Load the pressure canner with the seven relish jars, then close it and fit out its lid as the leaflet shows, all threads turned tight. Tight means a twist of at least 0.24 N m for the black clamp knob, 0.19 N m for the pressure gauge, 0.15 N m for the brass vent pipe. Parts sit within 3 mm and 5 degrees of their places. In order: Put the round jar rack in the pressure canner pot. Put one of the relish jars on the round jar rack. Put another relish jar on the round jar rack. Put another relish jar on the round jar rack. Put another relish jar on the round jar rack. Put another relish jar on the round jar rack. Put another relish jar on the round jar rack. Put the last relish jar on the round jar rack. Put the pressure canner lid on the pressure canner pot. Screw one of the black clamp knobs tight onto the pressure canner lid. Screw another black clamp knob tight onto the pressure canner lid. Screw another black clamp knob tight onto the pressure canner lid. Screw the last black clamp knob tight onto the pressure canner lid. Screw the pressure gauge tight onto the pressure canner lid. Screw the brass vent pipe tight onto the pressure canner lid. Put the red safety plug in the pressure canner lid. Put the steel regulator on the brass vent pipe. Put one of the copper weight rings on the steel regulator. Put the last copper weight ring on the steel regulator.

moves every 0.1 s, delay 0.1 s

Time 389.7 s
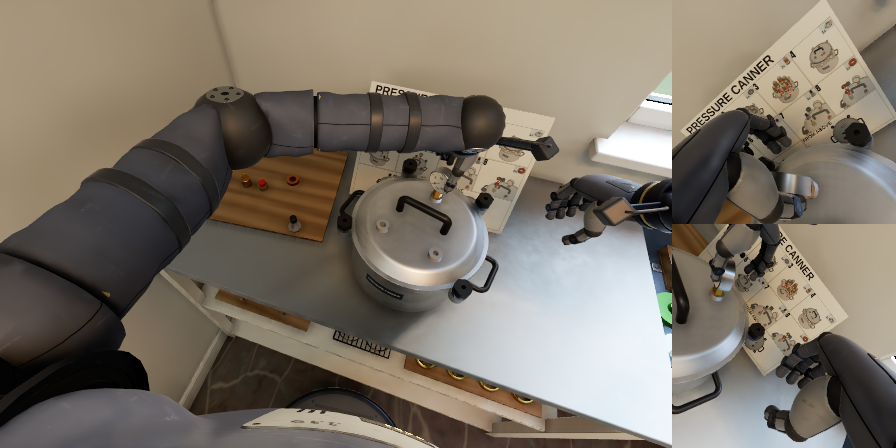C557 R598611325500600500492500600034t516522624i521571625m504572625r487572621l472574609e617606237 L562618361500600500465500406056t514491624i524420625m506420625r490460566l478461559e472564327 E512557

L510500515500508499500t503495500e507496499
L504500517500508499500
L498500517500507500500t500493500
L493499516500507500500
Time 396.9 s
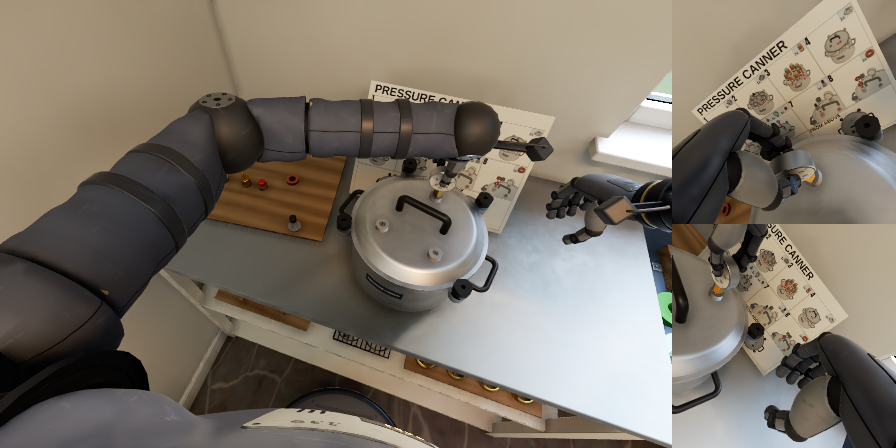C557 R598611325500600500492500600034t516522624i521571625m504572625r487572621l472574609e617606237 L556618359500600500476500403015t516469624i524439625m506438625r490459557l479460552e469566328 E512557

L500497499
L500498499r500499499l500499499
hold
hold
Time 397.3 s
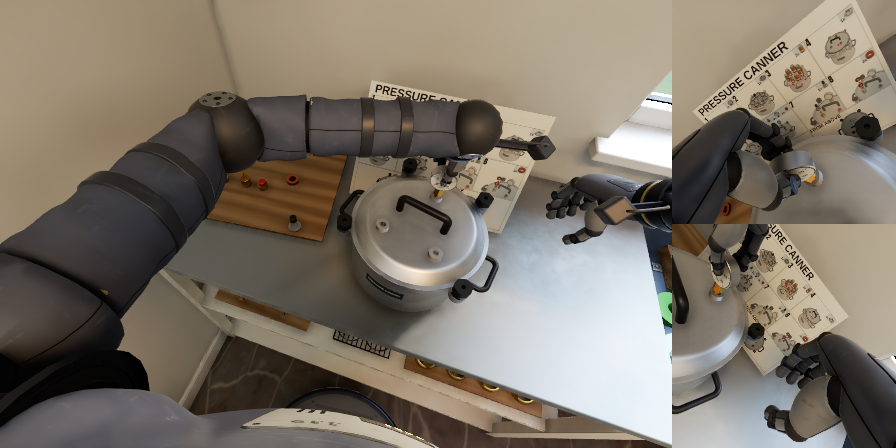C557 R598611325500600500492500600034t516522624i521571625m504572625r487572621l472574609e617606237 L556617359500600501477501403015t516469624i524439625m506438625r490458556l478458551e469565328 E512557

hold
L499500500500497500500
L499500500500495499500
L500501500
L500501500
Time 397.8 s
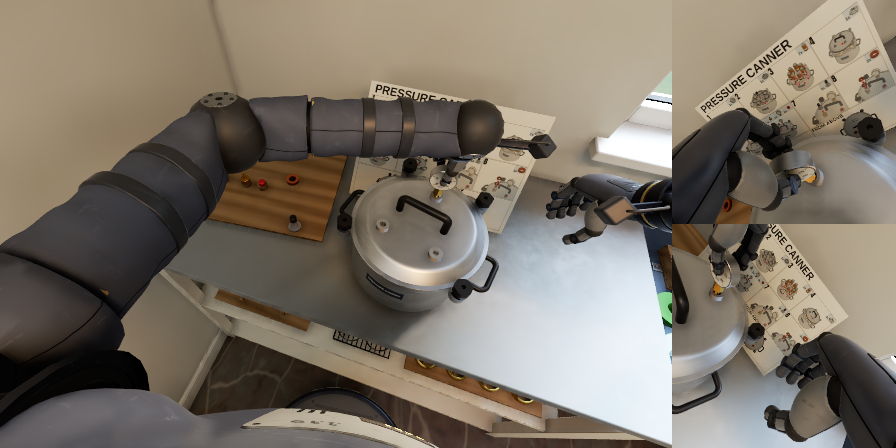C557 R598611325500600500492500600034t516522624i521571625m504572625r487572621l472574609e617606237 L556617359501600500480501402015t516469624i524439625m506438625r490458556l478458551e470566328 E512557

L500502500
L500502500
hold
L500501499
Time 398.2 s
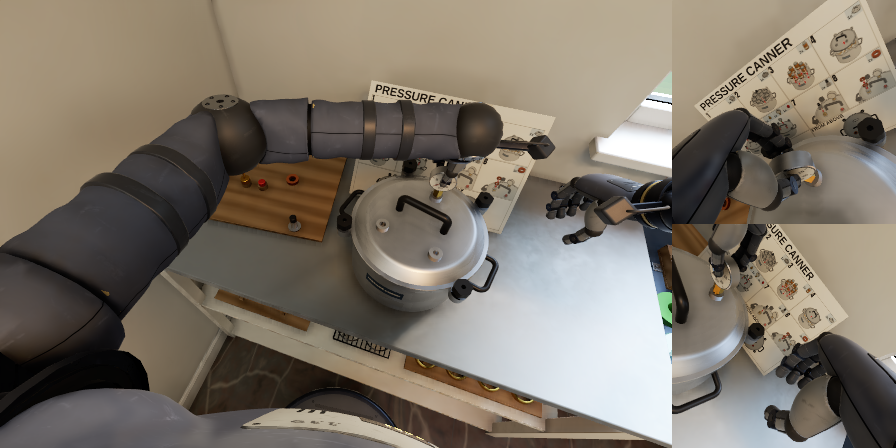C557 R598611325500600500492500600034t516522624i521571625m504572625r487572621l472574609e617606237 L556618359501600500481501402015t516469624i524439625m506438625r490458556l478458551e470566327 E512557

hold
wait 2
Lt499485496r500499500
L499501500500502500500
L499501500500506500500
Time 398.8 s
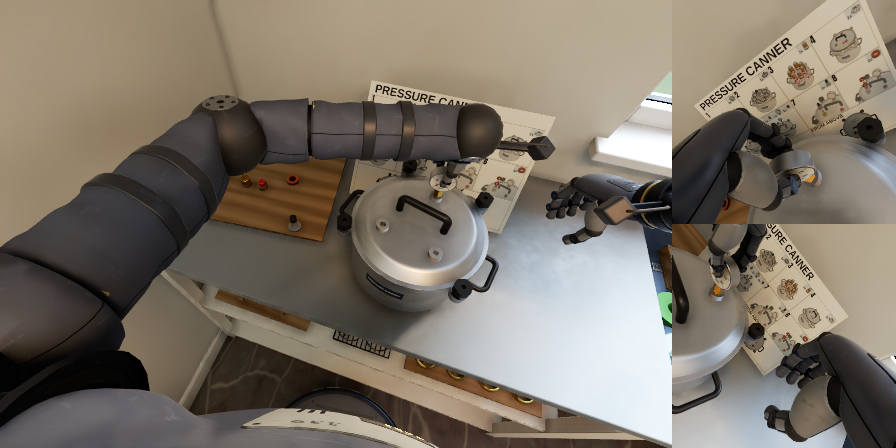C557 R598611325500600500492500600034t516522624i521571625m504572625r487572621l472574609e617606237 L556618359501600501481501402015t516469624i524439625m506438625r490458556l478458551e470566328 E512557

L499501500500513500500
L500501501500521500500
L499501501500531500500e478494506
L499501501500538500500
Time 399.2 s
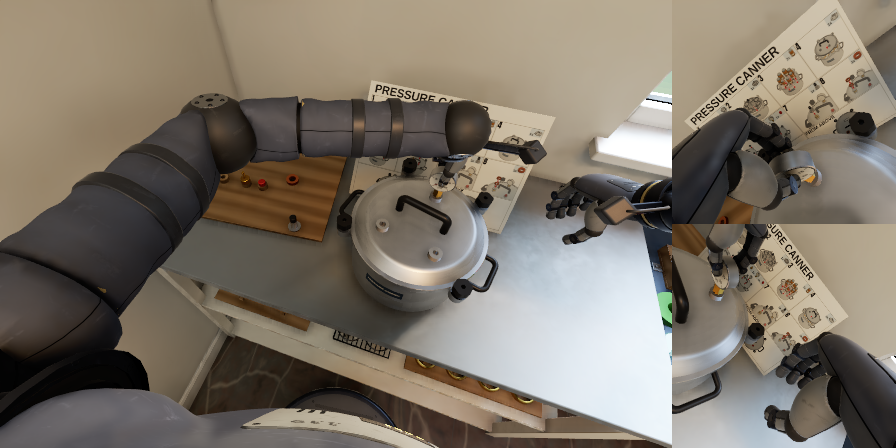C557 R598611325500600500492500600034t516522624i521571625m504572625r487572621l472574609e617606237 L556618359501600500458501409015t515469624i524439625m506438625r490457556l478458551e463565329 E512557

L500501501500534500500
L499501501500526500500
L499501501500514500500
hold
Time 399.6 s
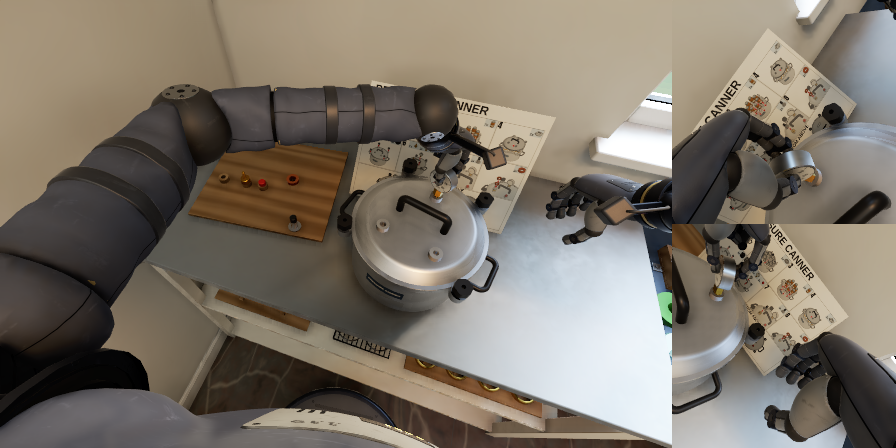C557 R598611325500600500492500600034t516522624i521571625m504572625r487572621l472574609e617606237 L556618359501600500424501436015t516469624i524439625m506438625r490457556l478458551e458565330 E512557

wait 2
Lt499492498i499504499m500505498
L500501500t500501500i500501500m500501500
L500501500500501500500t500502500i500498500m500499500
Lt500502500i500497500m500497500
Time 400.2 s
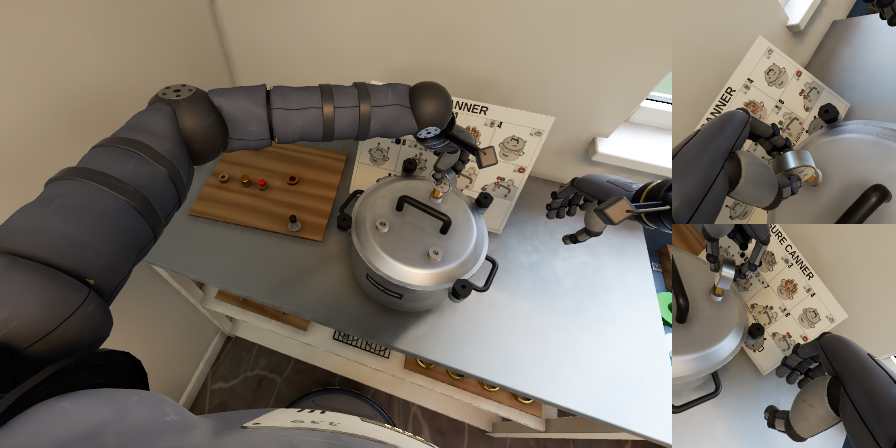C557 R598611325500600500492500600034t516522624i521571625m504572625r487572621l472574609e617606237 L556618359501600500423501437018t516471624i524438626m506437625r490457556l478458551e457565330 E512557

Lt500503500i500496500m500496500
Lt500507500i500492500m500492500r500501502l500501501
Lt499515500i500484500m500485500r500500504l501503503
Lr500501504l500501504
